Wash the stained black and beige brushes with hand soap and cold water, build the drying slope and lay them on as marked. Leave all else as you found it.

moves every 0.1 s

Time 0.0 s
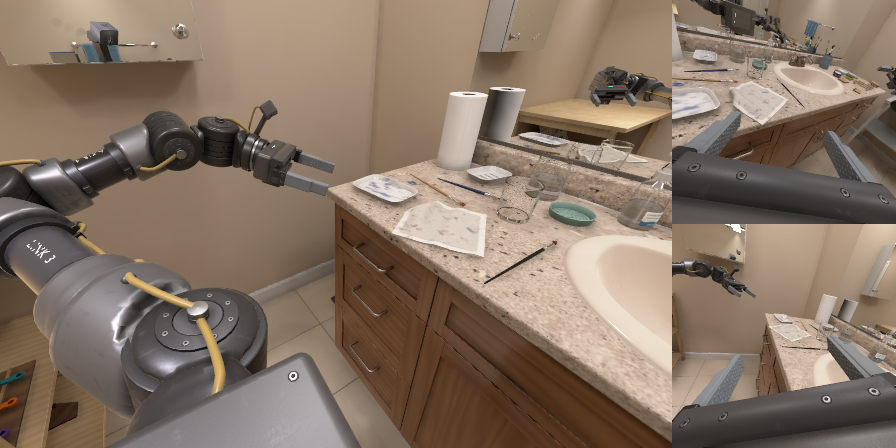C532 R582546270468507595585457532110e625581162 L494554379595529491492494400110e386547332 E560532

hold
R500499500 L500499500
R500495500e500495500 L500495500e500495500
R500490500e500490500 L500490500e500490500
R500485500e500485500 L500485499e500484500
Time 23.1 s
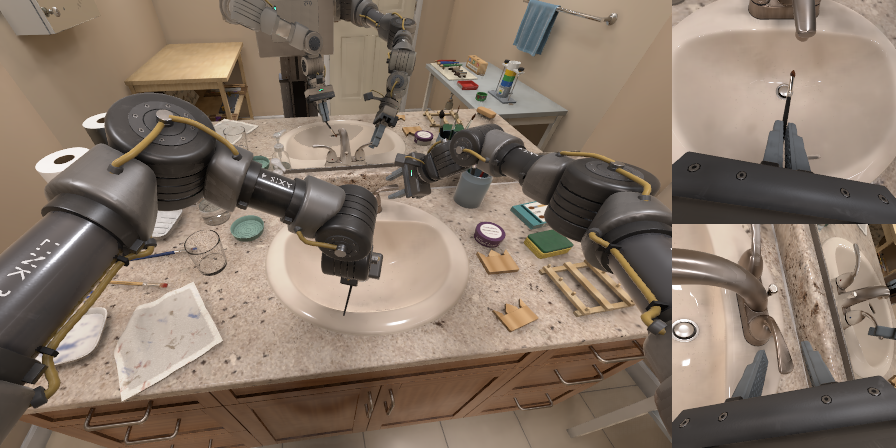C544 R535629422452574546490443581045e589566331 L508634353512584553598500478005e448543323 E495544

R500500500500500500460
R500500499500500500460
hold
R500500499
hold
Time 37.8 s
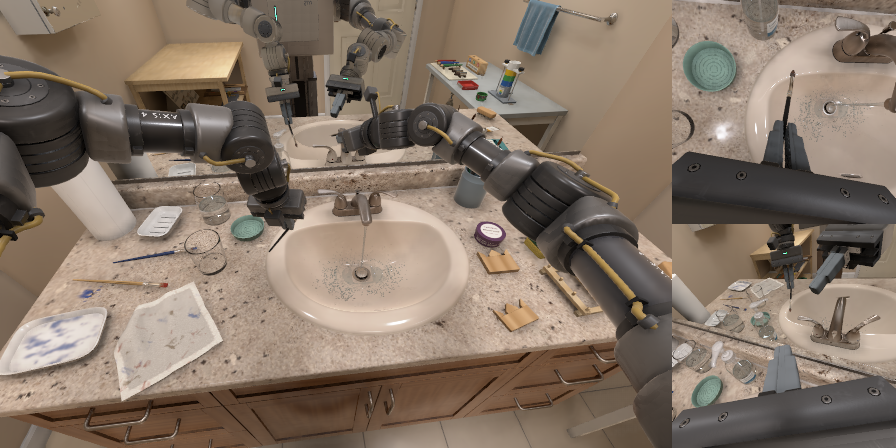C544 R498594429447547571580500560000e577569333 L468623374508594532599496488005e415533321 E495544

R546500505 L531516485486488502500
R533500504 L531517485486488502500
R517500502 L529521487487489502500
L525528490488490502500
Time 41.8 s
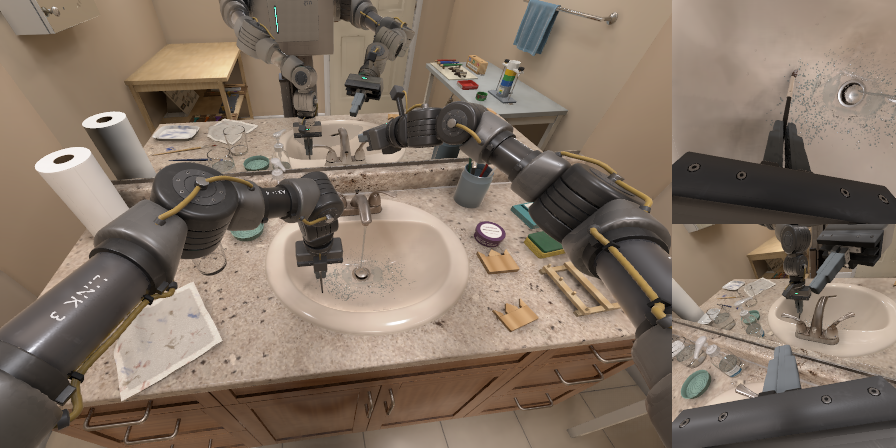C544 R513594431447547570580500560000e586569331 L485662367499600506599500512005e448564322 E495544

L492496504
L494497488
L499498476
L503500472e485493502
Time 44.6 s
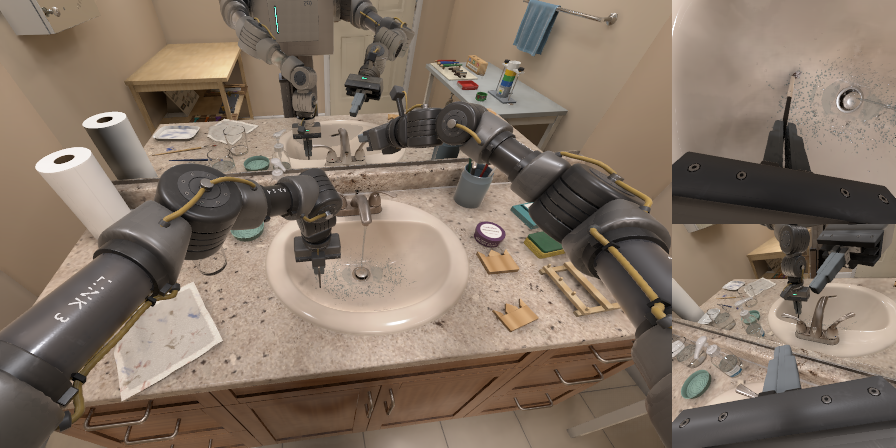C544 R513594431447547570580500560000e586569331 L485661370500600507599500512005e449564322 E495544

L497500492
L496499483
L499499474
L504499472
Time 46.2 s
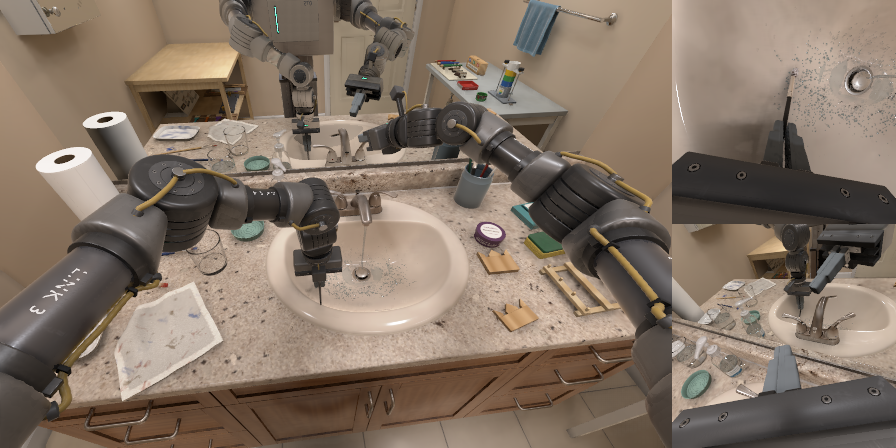C544 R513594431447547570580500560000e586569331 L485661359499600507599500512005e442562324 E495544

L505504511
L501503525
L496500528
L493497521
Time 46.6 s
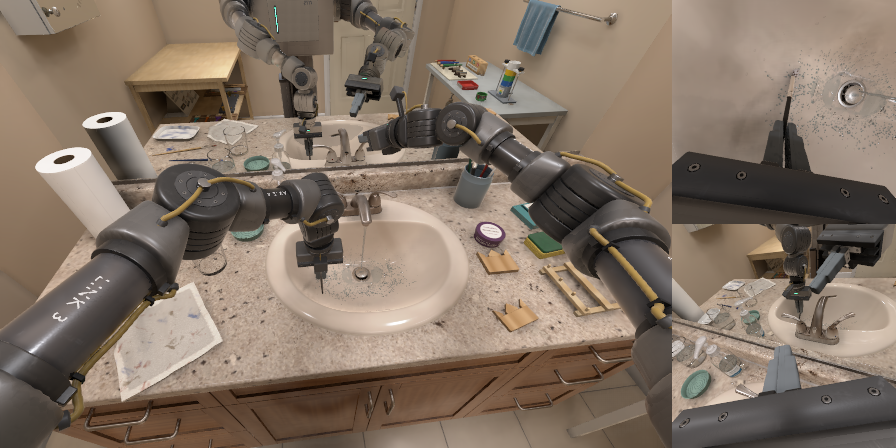C544 R513594431447547570580500560000e586569331 L485662367499600506599500512005e449564322 E495544

L492496503
L494497487
L498498476
L503499472
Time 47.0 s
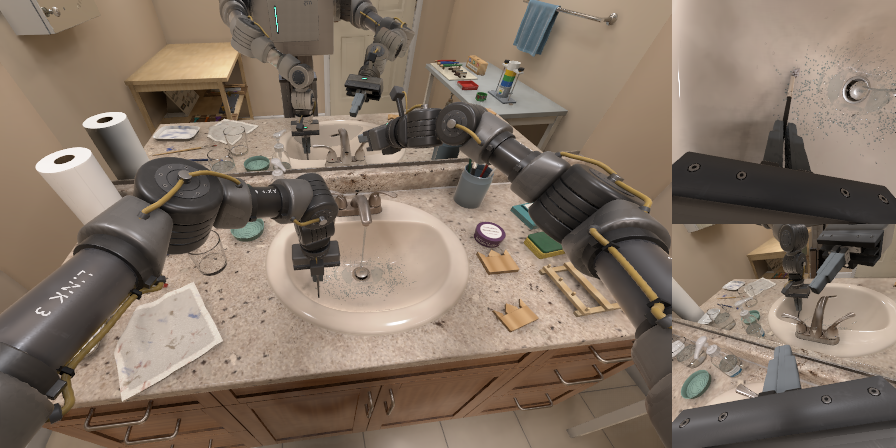C544 R513594431447547570580500560000e586569331 L484661362499600507599500512005e444563323 E495544

L507501481
L508504494
L506504512
L501503525
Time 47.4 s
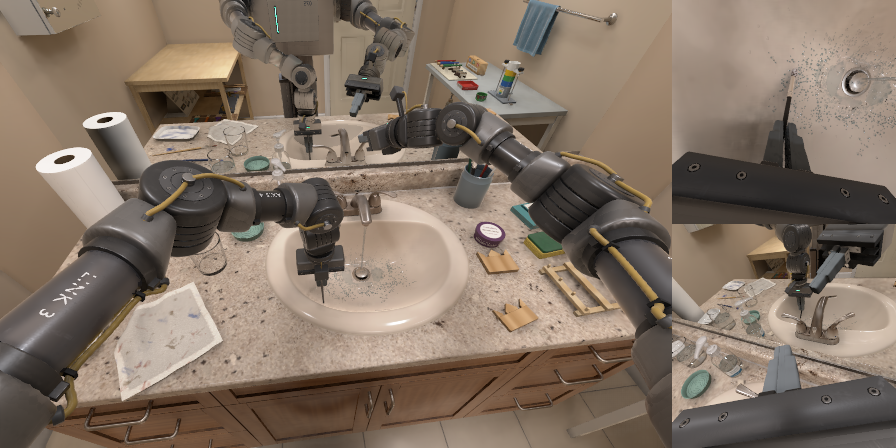C544 R513594431447547570580500560000e586569331 L487662362499600507599500513005e444564323 E495544

L495499527
L493495521
L494487512
L497477505
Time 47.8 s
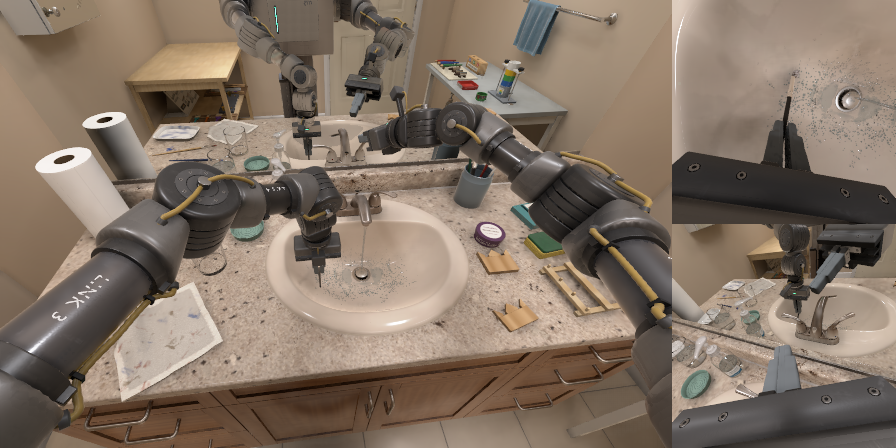C544 R513594431447547570580500560000e586569331 L484659369499600507599500512005e449564322 E495544

L499463501
L500452499
L501447499500501500500
L503449497502502500500
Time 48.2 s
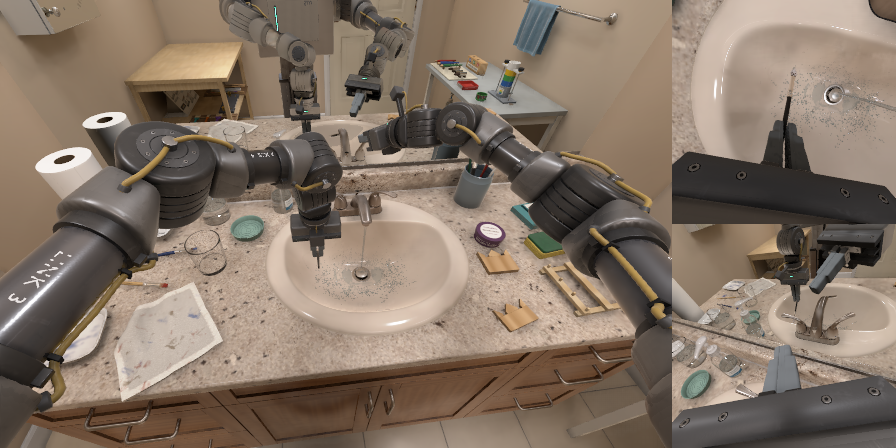C544 R513594431447547570580500560000e586569331 L484643370499600507599500512005e445551324 E495544

L512462491507505500500
L520479485512508499500
L526493481515511499500
L527500480516511499500e499493499
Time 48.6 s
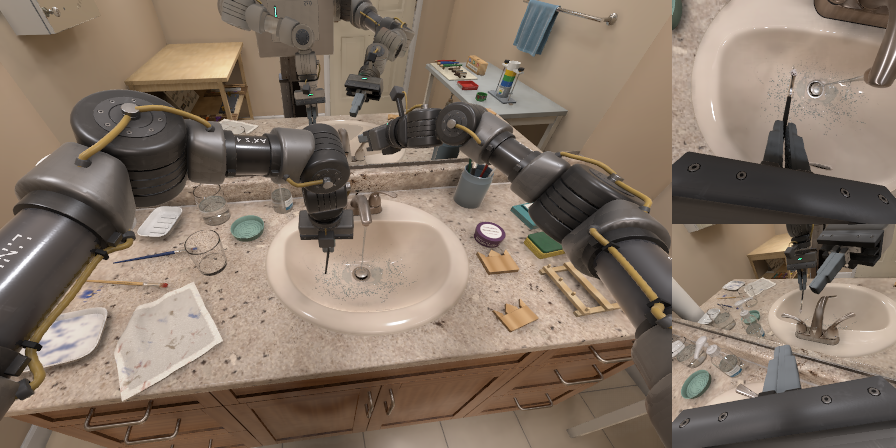C544 R513594431447547570580500560000e586569331 L493632363502597525600498499005e440542324 E495544

L528504480516511499500
L528504481516512499500
L528505484516512499500
L528506489515511498500
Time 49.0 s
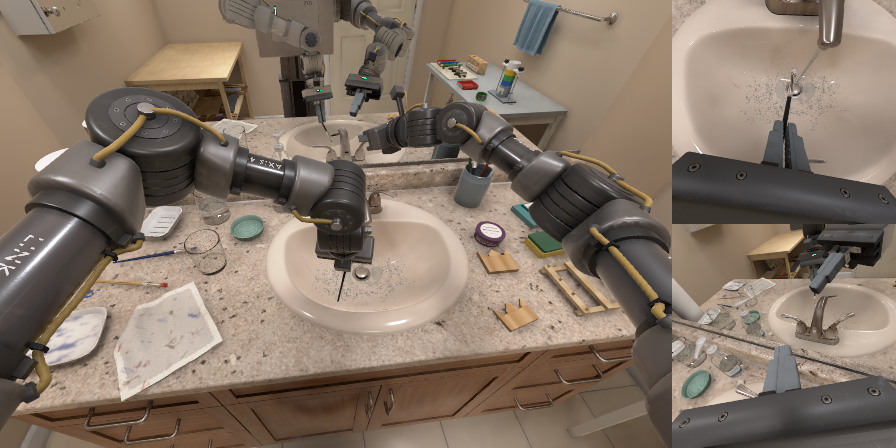C544 R513594431447547570580500560000e586569331 L505633357509589545598499483005e444541323 E495544

L522508504511507499500
L515507518506504500500
L508506521
L504505516
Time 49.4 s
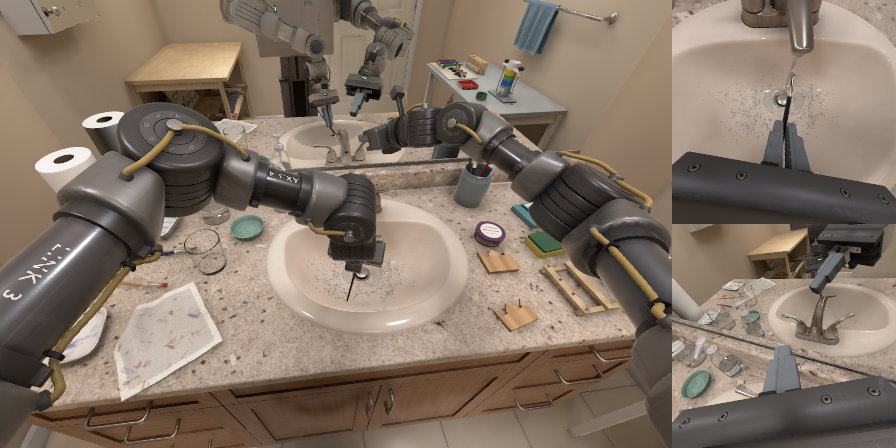C544 R513594431447547570580500560000e586569331 L510636362512585551597500477005e449545323 E495544

L501502508
L500500501
hold
hold
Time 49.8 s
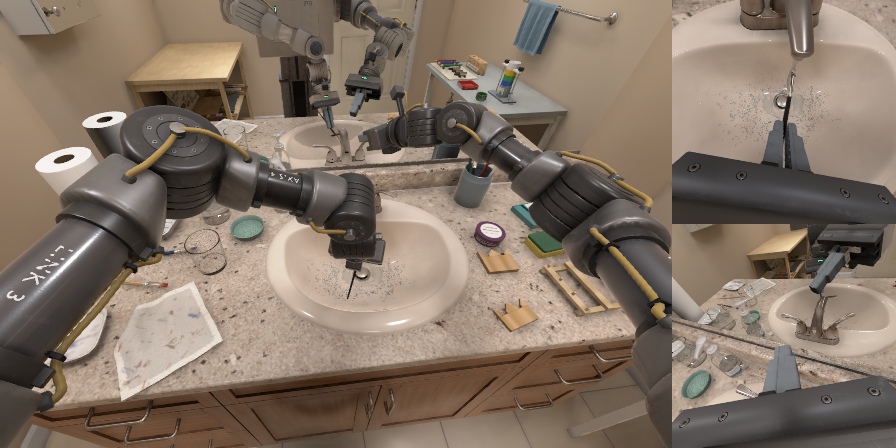C544 R513594431447547570580500560000e586569331 L510637363512585552597500477005e449546323 E495544

L500500502
L501500503
L501501503
L501500503
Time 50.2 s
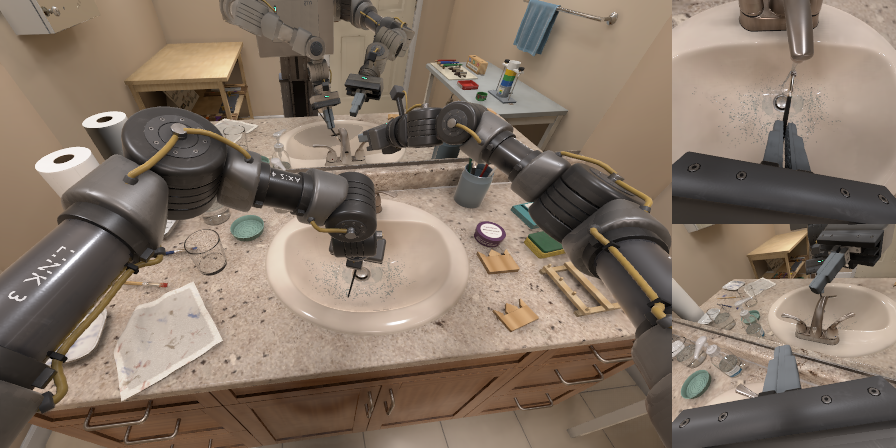C544 R513594431447547570580500560000e586569331 L511637364512585551597500477005e450546323 E495544

L500500502
hold
L499500498
L499499497
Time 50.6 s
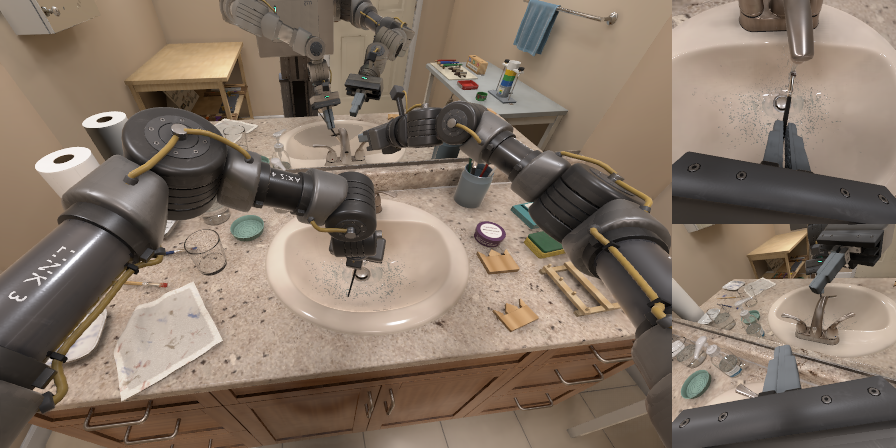C544 R513594431447547570580500560000e586569331 L511637364512585551597500477005e450546323 E495544

L499499496
L499499497
hold
hold
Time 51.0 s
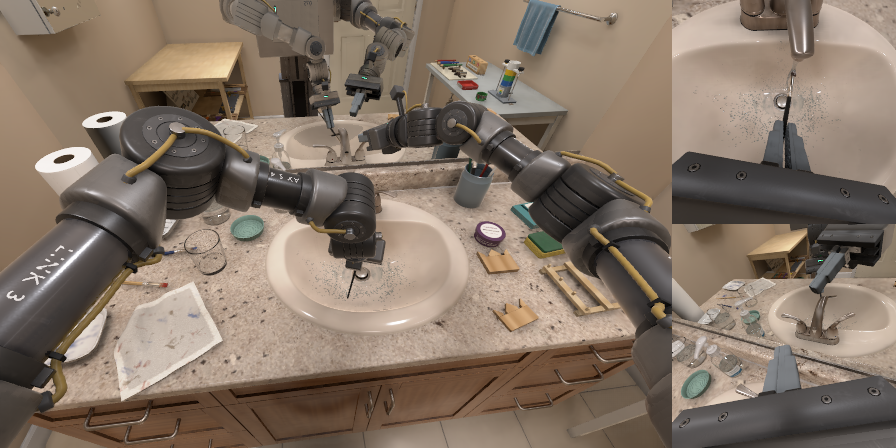C544 R513594431447547570580500560000e586569331 L510637364512585552597500477005e449546323 E495544

hold
L501500502
L501500503
L501501503
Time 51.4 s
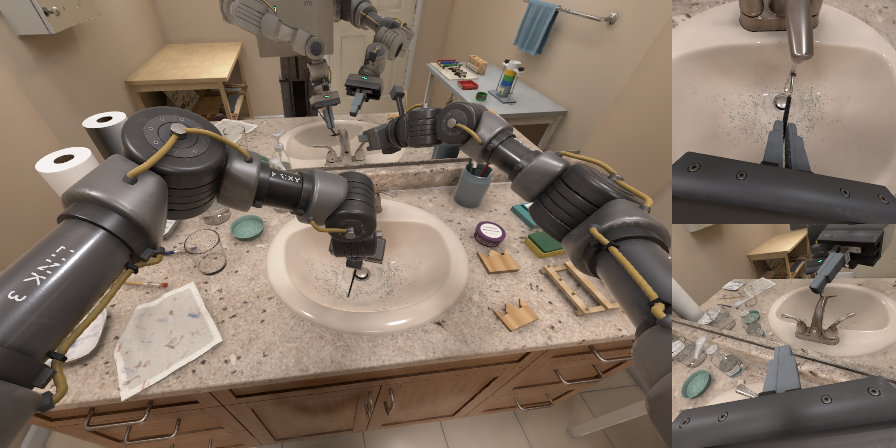C544 R513594431447547570580500560000e586569331 L511637364512585551597500477005e450546323 E495544

hold
hold
L499499499
L499499497
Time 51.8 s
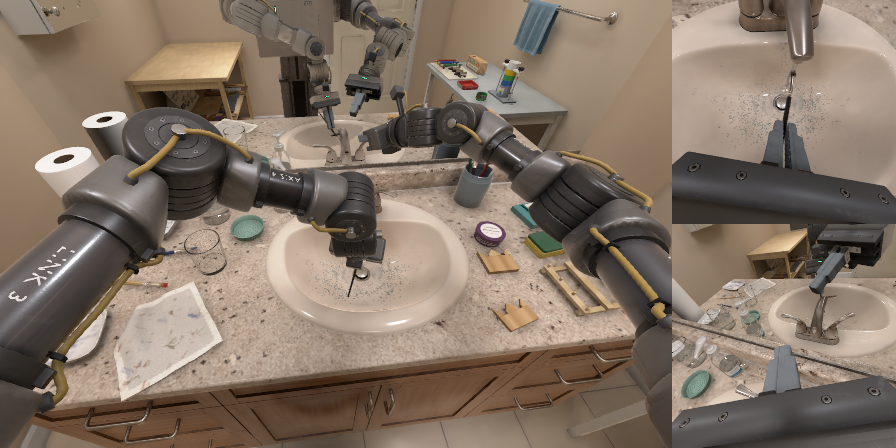C544 R513594431447547570580500560000e586569331 L511637364512585552597500477005e450547323 E495544

L499499496
L499499497
L499499498
hold
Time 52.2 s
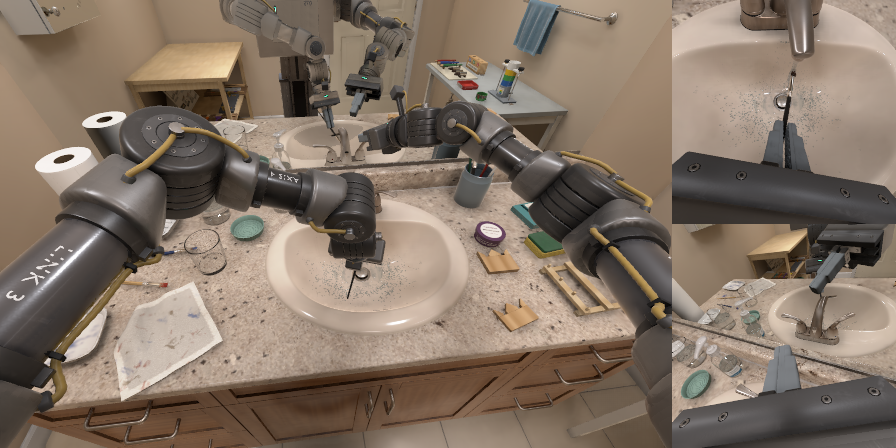C544 R513594431447547570580500560000e586569331 L510637363512585552597500477005e449546323 E495544

hold
hold
hold
hold
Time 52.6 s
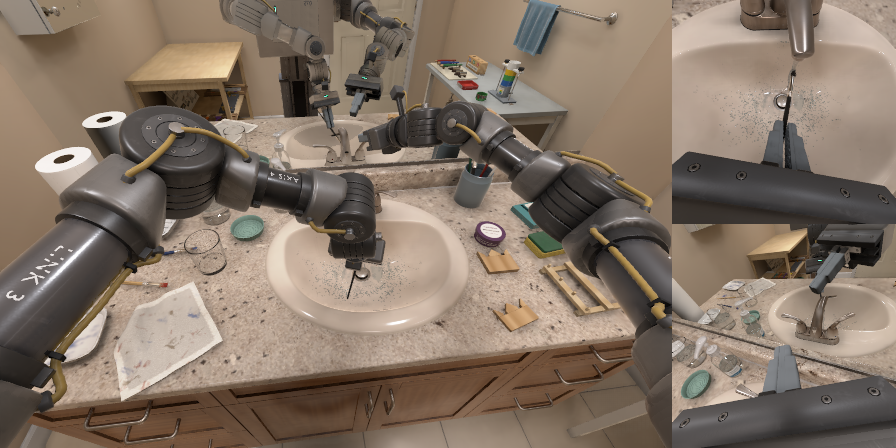C544 R513594431447547570580500560000e586569331 L510637363512585552597500477005e449546323 E495544

L501500500
hold
hold
L500500500
